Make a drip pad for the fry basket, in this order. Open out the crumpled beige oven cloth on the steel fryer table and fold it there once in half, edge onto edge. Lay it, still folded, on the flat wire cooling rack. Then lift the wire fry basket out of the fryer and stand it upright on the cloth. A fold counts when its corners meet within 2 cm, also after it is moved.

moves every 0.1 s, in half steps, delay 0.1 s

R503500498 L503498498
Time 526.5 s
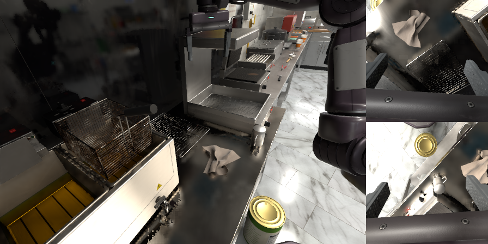C533 R622542390500600500402500483110e695503377 L517535401500600500401500483110e583502356

R503504498 L503504498
R503516498e498520504 L503516498e498520504
R503532498e499538503 L503530498e498538504
R503544498e498546504 L503542498e498546504
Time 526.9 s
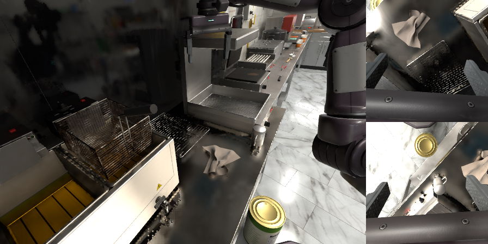C533 R622545390500600500401500483110e695504377 L517538401500600500401500483110e583503355

R503552498e496550516 L503552498e497544502
R503550498e496550514 L502550496e498544504
R503546498e497548506 L502544496e499546505
R502544496e498546504 L505542497e499546505
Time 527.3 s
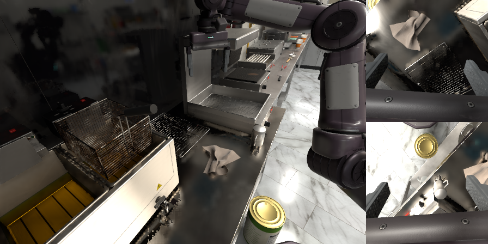C533 R621556390501600500402501483110e695515378 L517549401500600500401500483110e582513355

R504542495e498546504 L505540497e499546505
R503534498e500540493 L503530498e500548507
R503520498e500526493 L503516498e499536510
hold
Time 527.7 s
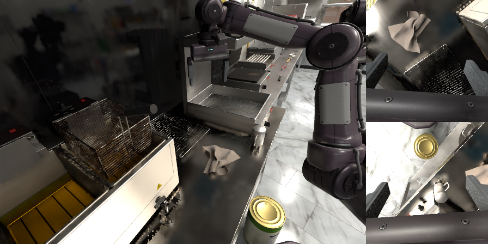C533 R622565390500600500401500483110e695524377 L517557401500600500401500483110e583523355

hold
L502500496
hold
hold
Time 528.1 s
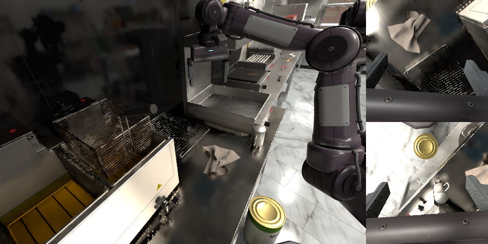C533 R622565390500600500401500483110e695525377 L517557401500600500401500483110e583524356

R492502493488510500493e494502501 L497508490493508504493
R482506489474518499485e491504505 L490518483485516506485
R476506491470522501500 L486522483481520507500
R474506492470522501477 L485522486481522507480
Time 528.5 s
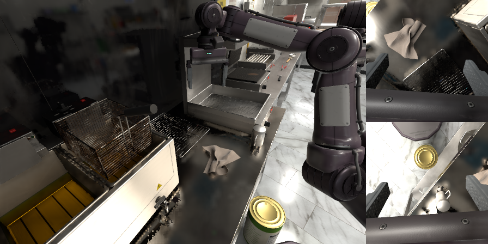C533 R619565388500599488400499492103e694525377 L515560399497600493401496491101e584525356

R473504493470522501500 L484524488481522507500
R474502494470522501493 L485522490482520506492
R473500493471524503500 L484522488482520506500
R471500494473524502492 L484520488482522506493
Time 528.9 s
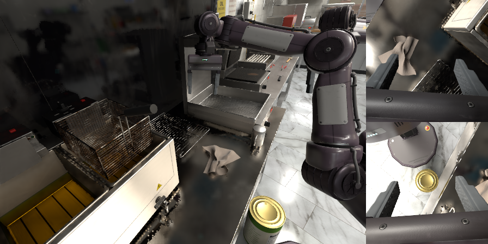C533 R612567388496594466400499509080e693531386 L511565397491597479401492508080e585527360

R471498494473524502500 L485522490483524503500
R470498496473526502493 L483522491485524502492
R468496500474528503500 L484522493486522504500
R466498501476528502493 L485524495486522504493
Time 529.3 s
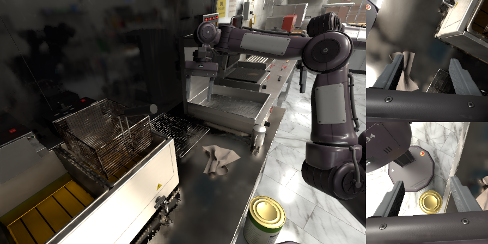C533 R605566387487585449404502528065e692536393 L507571396484594470404492526065e586528363

R467498503476528502500 L486524496485524502500
R467498503476528502492 L485524495485524502492
R466500506476528502500 L486526496487526501500
R466502508478528501492 L487526498488526500493
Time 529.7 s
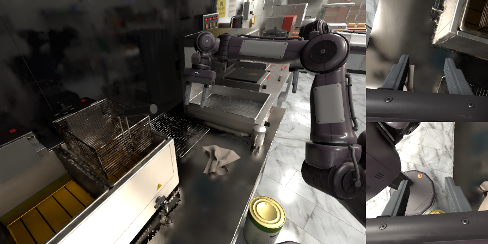C533 R596566388474574438412508547050e691539396 L503577395477590463410495544050e586529365

R465502511479530500500 L487526498488524500500
R465504511479532500493 L487528498487524498492
R466508513481532499500 L489530502489526497500
R467510515481532499493 L489532502489526497493
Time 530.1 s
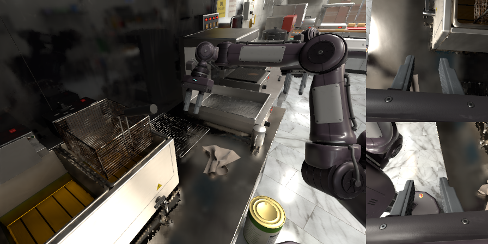C533 R588567391459564434425518564035e691541398 L499583395471586459420501561035e586530366

R465512516483532498500 L491532501489526497500
R466516517483532498492 L492534502491526496492
R467520519485534497500 L493534504493526495500
R466524522486534496493 L495534503493526495493
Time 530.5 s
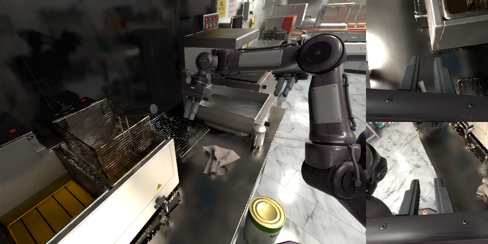C533 R580571395445556438443529577020e692541398 L497591396465584459434509575020e586530366

R469528522488534495500 L498536504493526492500e501504506
R470534524487534494495 L500538504495526491495e505504509
R473538525489534493500 L503540505495526491500e502506508
R475540524491532492500 L503538505495524491500e500506507
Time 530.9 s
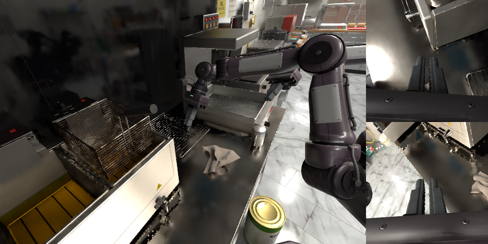C533 R572577401432553449466539585006e692539396 L496600398462584462451517586006e586530366

R485524513495520496500e503510510 L503524501497516495500
R497506502499508498500e517524525
Re520530530
Re515532530
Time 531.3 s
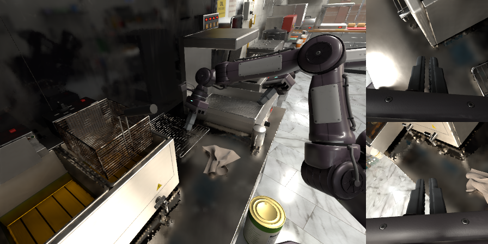C533 R569582404428553456478543588006e693541398 L496604398462585464460520590006e587531367

Re513534530 L503498498
Re507536528
Re503538526
Re499540526
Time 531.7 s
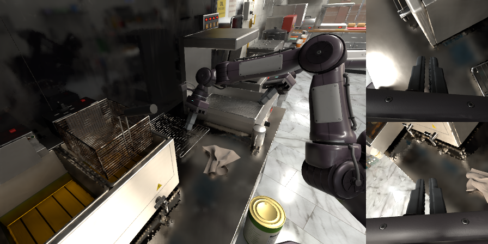C533 R569582404428553456478543588006e696548404 L496604398462585464460520590006e587530367

Re496540525
Re492540523
R503500498e490540522
Re484542521
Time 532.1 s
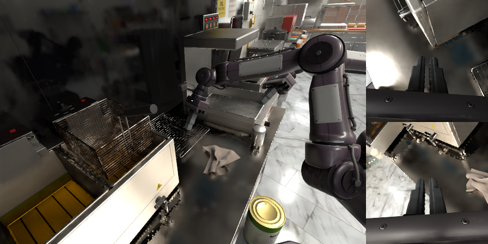C533 R569582404428553456478543588006e696556409 L496604398462585464460520590006e587530366

Re480542518
R498510504499506498494e481540515 L503508501499504498494
R487530514496520493500e485530511 L504526502499514494500e499506510
R481550523493530488500 L506540503498524489500e500508512
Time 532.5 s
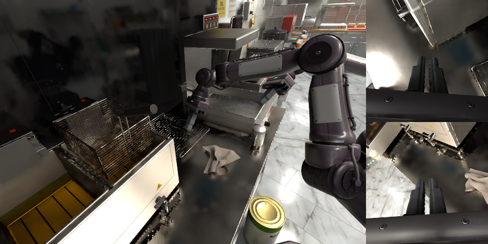C533 R568584405427554458482544588006e693565413 L496606399462585465463521591006e586530367

R478560526492534486500 L512544505497526488500e498508513
R481562527494534485500 L514546504499524487500e495510512
R483566526497534483500 L515546503499524487500e495510512
R485568527499532482500 L516546504501524486500e494510513
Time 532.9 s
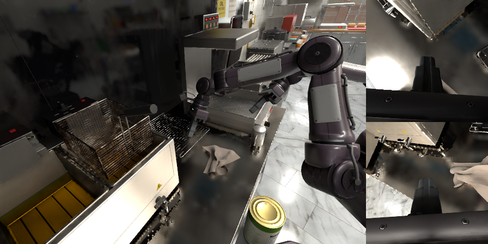C533 R563597411425560474509549587000e690569415 L498616400464588470483525595000e587532368

R489570525498530480500 L521546504503524485500e492510514
R492574526500530479500 L523546503502524483500e492510514
R492574523500530477500 L525546504503522482500e490512515
R497576523501528474500 L527544503505520481500e487510510
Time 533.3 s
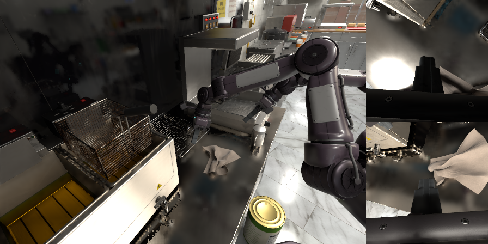C533 R560613417431571490536546581000e684571414 L502627401470593477504525597000e587533370

R499574522503526473500 L531542501505520481500e483506507
R499572519503524473500 L532540500506520483500e484506509
R503572517505522472500 L535540501508520482500e485510511
R507570517505520469500 L538538501509518479500e484512512
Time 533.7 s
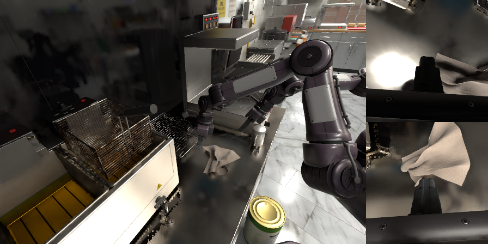C533 R559630422446584503560535572000e673571411 L508637402481597485521519596000e585534372

R509566516504518467500 L539534500509516479500e480510509
R506550510504514475500 L532526500508512482500e480506505
R504524502504506486500 L518512499e485504502
hold
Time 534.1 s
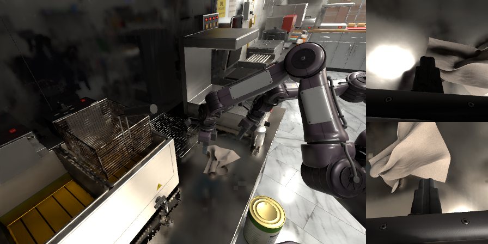C533 R560643425466593511573520565000e658572404 L515644403494599492534510594000e582536373

hold
L504496500500502500500
hold
hold
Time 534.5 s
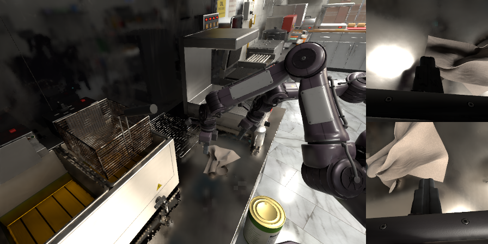C533 R560643426466593511573519565000e657572403 L515644403494599492534510593000e582536373

R502498496
hold
L504496495
hold
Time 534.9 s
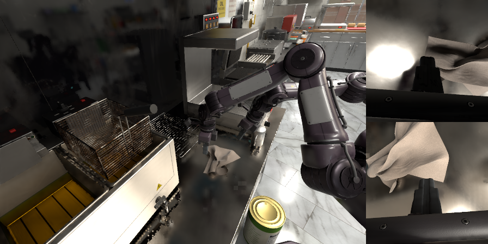C533 R560643425466593511573519565000e657572403 L515644403494599492534510593000e581536373

hold
hold
R502514499 L503512498
R503532498 L504530500e494522526
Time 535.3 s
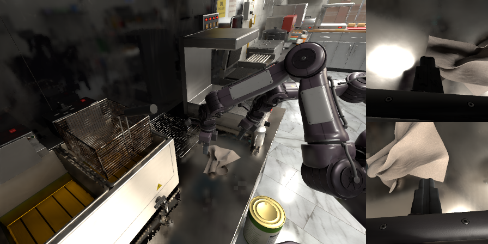C533 R560643426466593511573519565000e657572403 L515644402494599492534510593000e582536373

R504556500e495540507 L505556501e492540542
R503574501 L505576501e487550545
R503584501 L505584501e487560549
R503582501 L504582502e492566551
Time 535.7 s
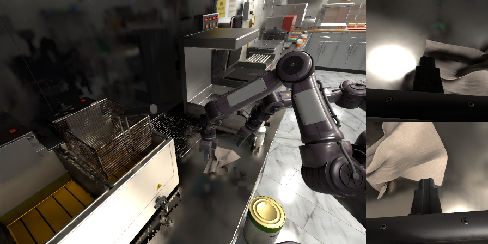C533 R560657426466594511573519565000e656579405 L516658403494599492534510593000e580543380

R503566498 L504568500e494562542
R503550498 L503550498e493546527
R504534500 L503532498
R503524498 L502524496
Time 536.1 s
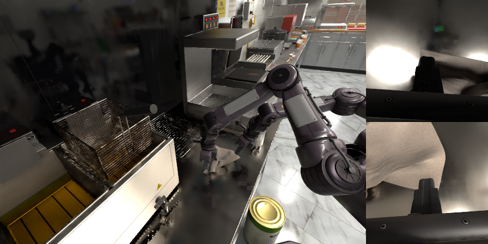C533 R560671426466593511573519565000e655587405 L516672403494599492534510593000e579555388

R503520498 L502520499
R503518498 L502518499e498524513
R502512499e496524498 L503512498e504526514
R503510498e497524499 L503506498e502520511
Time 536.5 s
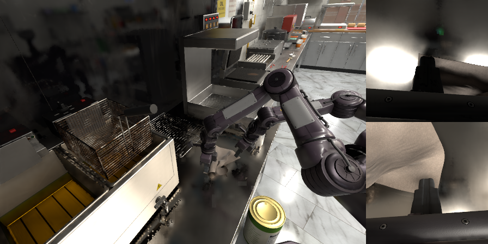C533 R560675426466593511573519566000e655590405 L516676403494599492534510593000e579559391

L503508498e499512505
Le498510504
hold
hold
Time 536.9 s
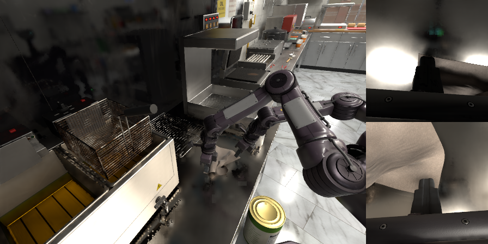C533 R560675426466593512573519565000e655592405 L516676403493600492534509593000e579561392

R505510497 L500506500
R507508496 L498506501
R513508495500496496500 L490504506
R519508493501490495500 L481504511
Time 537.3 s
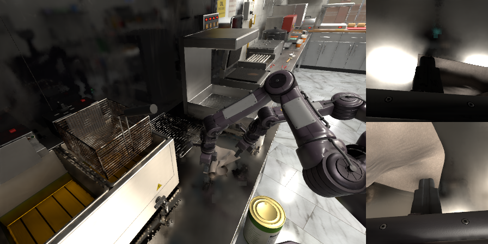C533 R560675426466593512573518566000e655592405 L516676404494600492534509593000e579561392

R526508492504484491500 L471504517
R529508490505480488500 L465504520
R529508490505478488500 L462504522
R530508492506478487500 L460504523
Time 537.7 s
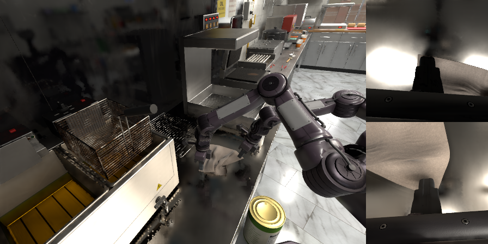C533 R565675425470595511565512575000e656590406 L509676408494600492534509593000e574563392

R532508491506478487500 L459504526
R531508489506478487500 L461504525
R528506493506480490500 L466502522
R524502493504484491500 L472500516
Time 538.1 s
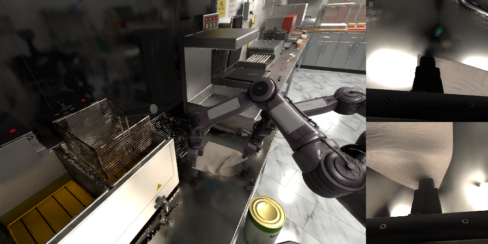C533 R570676423476596512553503585000e657587406 L500676414494600492534510593000e565566391

R516486495503490494500 L484484509
R507466492 L495462507
R497438483499500505500 L505434509
R490420475500502512500 L513418511
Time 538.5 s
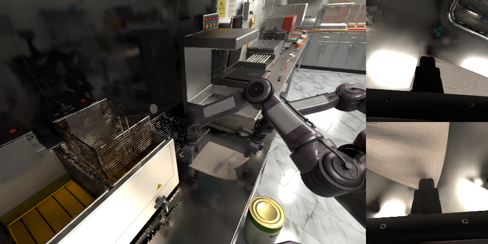C533 R572671422478597512547500588000e658583407 L497671417494599492534510593000e563565390

R485414470500502516500 L518416515
R479422464498502517500 L520424519
R481442472498502513500 L513444515
R489464481499502510500 L509464511
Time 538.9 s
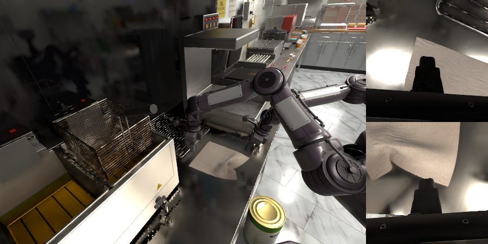C533 R568654416467594512548506587000e663576408 L500654420493599492534510593000e567556387

R497482490 L505482504
hold
hold
hold
hold
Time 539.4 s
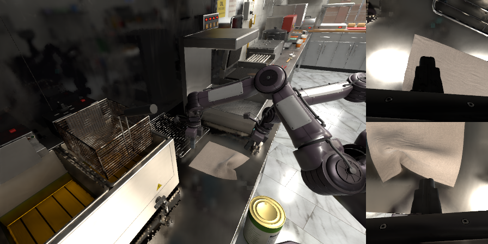C533 R567650414465593512549508587000e665574408 L501651421494599492534510593000e568554385

hold
R505500497 L504498500
hold
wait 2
R502500499 L516502488499500498500
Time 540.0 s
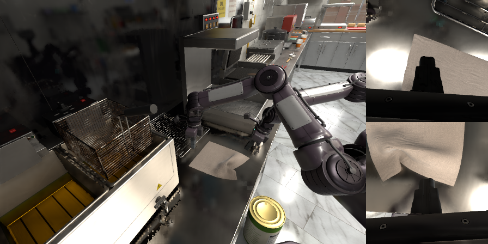C533 R567651414465593512549508587000e665575409 L501651422494599492534510593000e568554385

R501506502500502500500 L534506478498500497500
R503512505499504498500 L556510465494500494500
R504516507499504498500 L575514454492502491500
R503518510499504498500 L587518447490502487500
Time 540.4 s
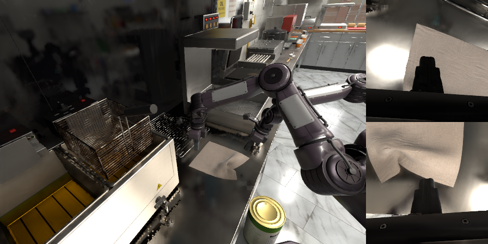C533 R567652415465593512550508586000e664575409 L507653418496599490535511593000e572552386

R502520511499506498500 L591518445490500487500
R500520512499506498500 L592520443490500487500e539488496
R502522511500506500500 L592522443492502486500
R502528508500504500500 L586526446493502488500
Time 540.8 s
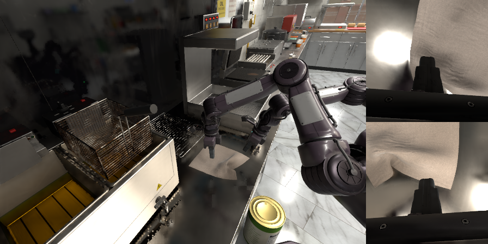C533 R567657418467594512554508584000e662578408 L527657406505598483536514592000e583549385

R502536508499504498500 L579534450492502491500
R501548506 L566548458494500494500
R501558502 L550558467497500495500
R502554499 L532554479
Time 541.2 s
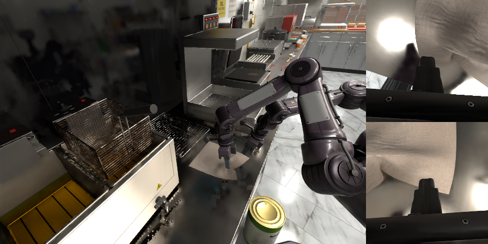C533 R567665420469594512556508582000e661582408 L543665395512597478538516591000e592551386

R502542499 L518544487
R503528498 L508528491500502500500
R507516496502498499500 L504516491500504500500
R511506498503492498500 L497506483502512499500
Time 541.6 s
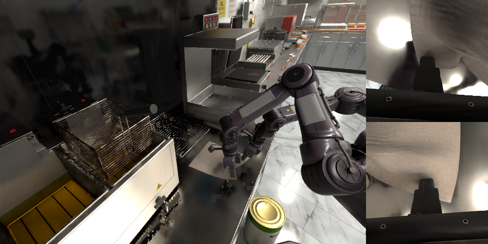C533 R566675420469594512556508582000e660588408 L548675392514596477539516591000e593556389

R515506498502488496500 L493504472502520496500
R518506499503484494500 L492504466503528494500
R520506498505482493500 L490504462504530491500
R518502499504484495500 L491500464503526494500
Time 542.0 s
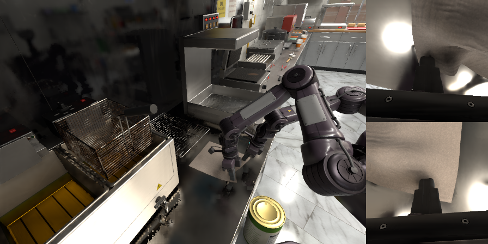C533 R568675419470594512549504587000e660587408 L546676387513597478552512584000e593557390

R515496498502488496500 L494494473502520496500
R511476498501492497500 L494474490501512497500
R505452497 L489450504
R502436492 L476436526
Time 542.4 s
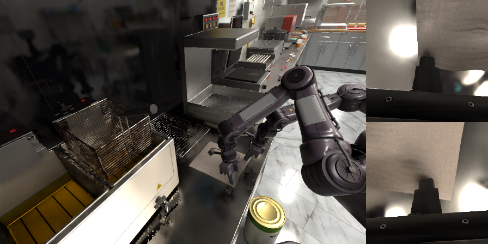C533 R571674420471595512541501591000e662584409 L544674383514597478565508576000e593557390

R498432489500502500526 L465434543501500502526
R496442489501504502500 L454444561506500506500e471474486
R494456485503504505540 L452458576510498510540e471482489
R492468486503508510540 L454472589516496516540e479494496
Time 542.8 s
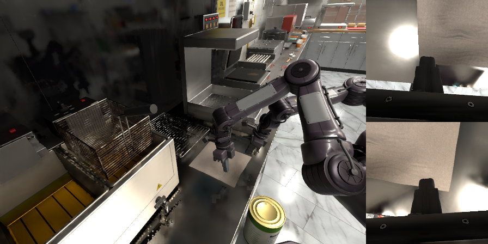C533 R570660418471595512542501591000e663577408 L537661392512597480565508576000e591551386

R493474483504512511540 L458482596521496520540
R493476483505514513540 L460486599525496523540
R492478482506512515540 L459486597526496522537
R490480483505512513540 L458486596526496522500
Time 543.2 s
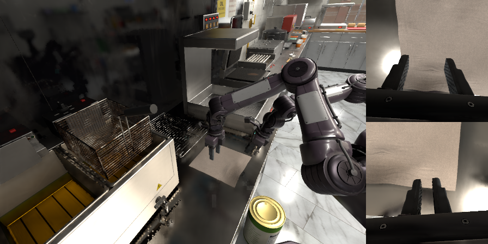C533 R568654415464592518549502587022e665575409 L526656413499600494561506579058e589550386

R491482484504512511540 L462488586524494521500
R495486487503510510529 L474490566519496517500
R499490491502506508500 L483492542513498511500
R501494495 L493496520
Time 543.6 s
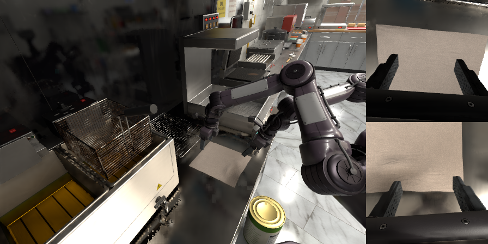C533 R566651412458588524556504583079e666575409 L518654431484598510558501581080e589553388

hold
L502498496501500502500
hold
hold
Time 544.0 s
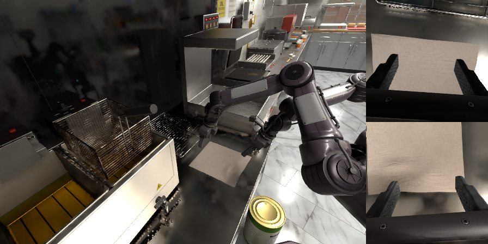C533 R565650411457587525556504582080e666575409 L517654434482598513558500582080e589553388

hold
Re499524505
Re500552512
Re500566512
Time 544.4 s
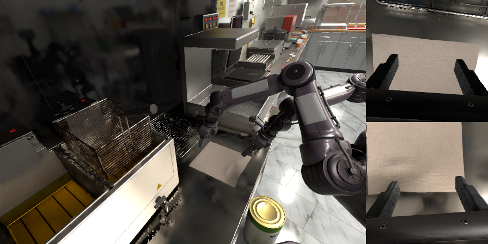C533 R565650411457587525556504582080e666577410 L517653434482597513558500582080e590553388

Re500562507
Re498564504
R501498497e496570500
R500500496e493560495 L502500499
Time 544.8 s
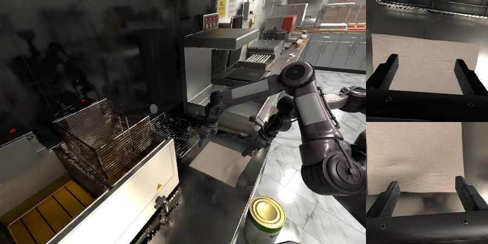C533 R566650411457587525556504582080e667591412 L517653434482597513558500582080e590553388

R493512495503502501500e490528494 L503510498499500498500
R483526491504502502500e487502494 L504522495
R469546486507502505500e476504486 L503538494498502497500
R458560483510502506500e468524481 L506550494497502495500e474526515
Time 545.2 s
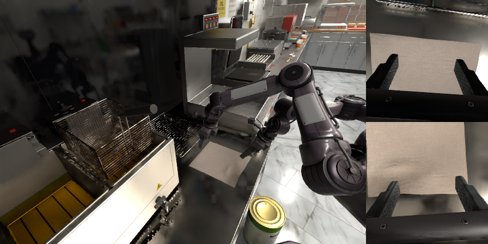C533 R563653410457586526557504582080e664598410 L517656434483598513558500582080e589554389

R460562484510502506500e471540478 L506554494495500496500e474526515
R470554487507502505500e476536479 L504548495498500497500
R486544492505502504500 L505540497
R498532497501500502496 L503532498500500500495
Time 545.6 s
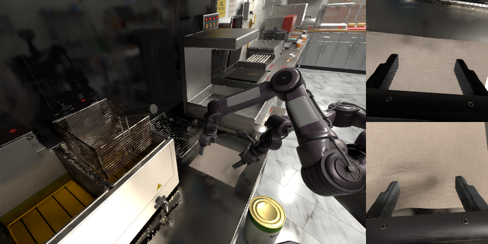C533 R554667407454583533558500581080e658604406 L518668433486599510558500581080e584559391

R503528498500500500500 L503528498
R503526498500500500480 L503526498501500502479
R501520497 L502520499
R502514499501500502467 L501514497500500500481e498522508
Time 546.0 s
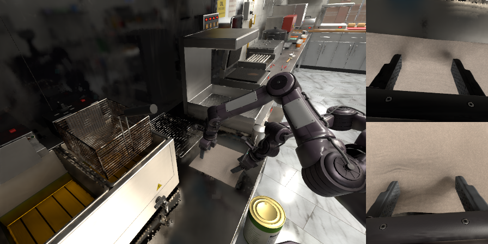C533 R554674407454582533559500581077e658607405 L518675433486599510558500581064e583564393

R500508500 L500504500
R501508502499500498490 L502504499500502500490
R501508502499500498490 L500504500500500500490
R501508502499500498490 L498504501499500498490
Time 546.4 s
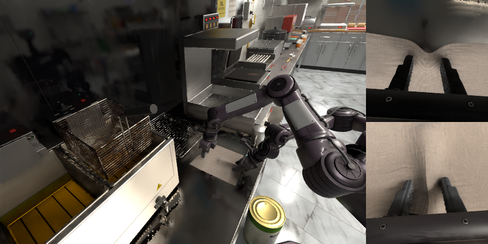C533 R553675407453582534559500581039e658608405 L518676433486598511559500581037e583566394

R499508503499500498490 L498504501500500500490
R499508503499500498490 L498504501500500500490
R501508502499500498490 L498504501500500500490
R501508502499500498490 L500504500500500500491
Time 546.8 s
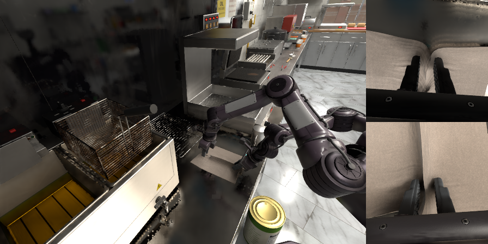C533 R553675407453582534559500581020e657608405 L517676434486598510559500581017e582566394

R501506502500500500492 L499504498500500500492
R501506502502500499495 L499504498
L499504498500500500495
R503506501499500498500
